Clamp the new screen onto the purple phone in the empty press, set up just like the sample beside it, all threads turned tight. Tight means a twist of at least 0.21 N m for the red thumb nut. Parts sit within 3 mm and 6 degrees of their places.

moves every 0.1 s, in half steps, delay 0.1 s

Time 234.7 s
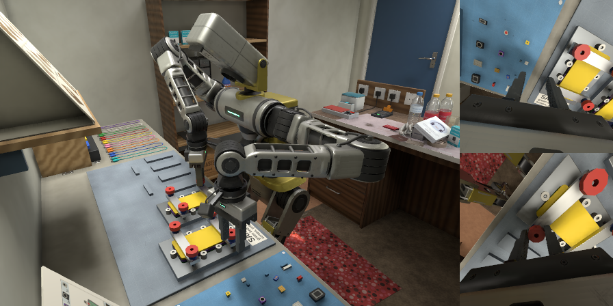C525 R467627470500600500487500401031e441523516 L494617381500600500433500574041e565569388

R497500501502522501500
hold
hold
R497500501502498501516
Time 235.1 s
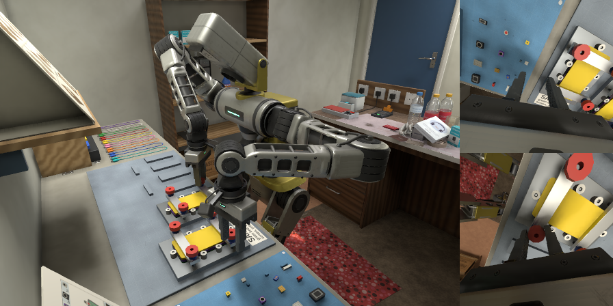C525 R467627470500600500469500405031e444520515 L494617381500600500433500574041e565568388

hold
hold
hold
R500498500500498500500
R500486500500486500500
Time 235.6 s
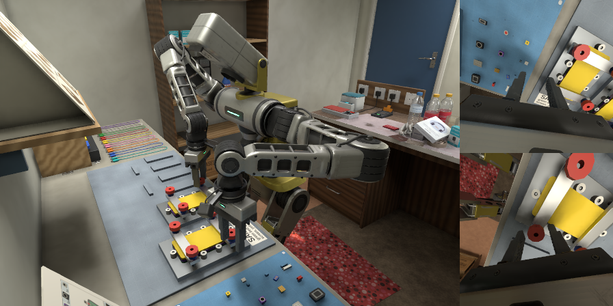C525 R467627470500600500469500405047e444521515 L494617381500600500433500574041e565568388

R499472497500474500500
R493468480500470500500
R488472456500470500500
R483484430500470500500
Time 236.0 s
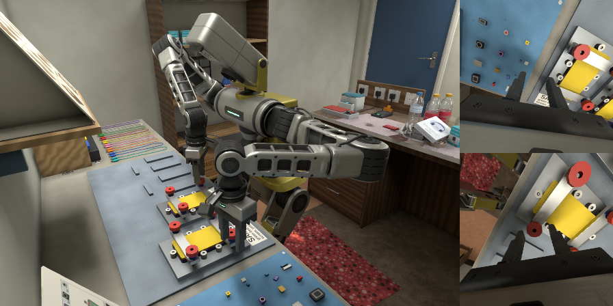C525 R466622468500600500485500401047e442521518 L494617381500600500433500574041e565568388

R478496414500470500500
R478502414500470500500
R478502418500470500500
R479500424498468499500
